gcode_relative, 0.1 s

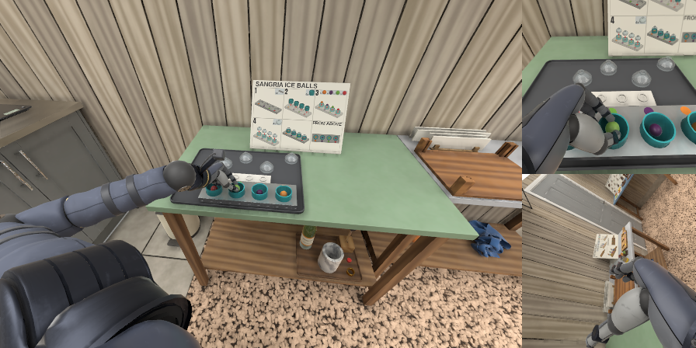R 421 -356 495, 89 45 7, 45 -85 -29, 96, tips 15 -12 123, 21 106 124, 4 106 125, -13 107 122, -28 104 102. L 462 384 61, 40 -41 -82, -72 -70 0, 7, tips 15 -30 124, 16 -60 126, 6 -45 63, -10 -43 56, -22 -42 51. Base. Head 34 41. Camera 120 47 516, 63 42 -65, 56 -83 0

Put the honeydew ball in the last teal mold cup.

T2 G91 G1 X0.0 Y0.0 Z0.0 A0.0 B0.0 C0.0 S9.0
T2 M100 (thumb) -0.1 1.5 -0.1
T2 M100 (index) -0.2 -1.3 0.0
